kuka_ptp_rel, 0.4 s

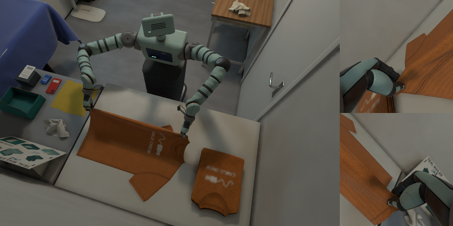R joints 72 76 -43 100 82 -78 66, 639 -308 159, 15 0 -99, 99 0 15, 0, tips 13 29 105, 18 41 105, 3 40 104. L joints -45 143 49 92 93 -36 65, 636 309 159, 16 0 -99, -99 0 -16, 0, tips 15 -34 104, 18 -47 106, 4 -45 105. Torso joints 156. Base. Camera 1034 333 1315, -40 -11 -91, -28 96 1

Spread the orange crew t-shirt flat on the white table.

R: PTP_REL {A1 3.12, A2 -1.45, A3 0.96, A4 -3.21, A5 -0.58, A6 -0.31, A7 -1.87}
L: PTP_REL {A1 1.47, A2 0.76, A3 0.85, A4 -3.28, A5 1.30, A6 0.49, A7 -2.16}
